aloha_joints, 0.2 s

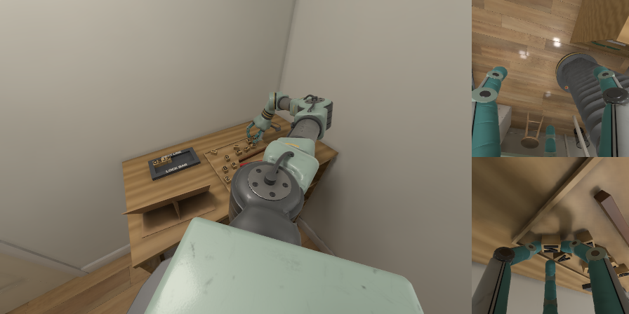R joints 94 112 -112 57 -83 75 35, 148 -805 886, 36 1 -93, 45 87 18, 33, tips 0 -24 147, 22 14 147, -20 12 146. L joints 103 39 -82 115 -118 124 -56, 423 160 1088, 0 0 -100, 0 -100 0, 142, tips 0 82 147, 71 -41 147, -71 -41 147. Torso joints 373. Base. Head -74 43. Camera 46 -82 1413, 20 -70 -68, -96 -27 0
[1.796, 0.678, -1.435, 2.000, -2.051, 2.171, -0.971, 1.00, 0.000, 0.082, 0.147, 0.071, -0.041, 0.147, -0.071, -0.041, 0.147, 1.648, 1.947, -1.946, 0.993, -1.452, 1.315, 0.615, 0.23, 0.000, -0.024, 0.147, 0.022, 0.014, 0.147, -0.020, 0.012, 0.146, 0.373, 0.000, 0.000, 0.000, -1.292, 0.751]

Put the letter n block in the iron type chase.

[1.796, 0.678, -1.435, 2.000, -2.051, 2.171, -0.971, 1.00, 0.000, 0.082, 0.147, 0.071, -0.041, 0.147, -0.071, -0.041, 0.147, 1.648, 1.948, -1.946, 0.993, -1.453, 1.315, 0.615, 0.12, 0.000, -0.020, 0.146, 0.018, 0.011, 0.146, -0.018, 0.011, 0.145, 0.373, 0.000, 0.000, 0.000, -1.292, 0.751]
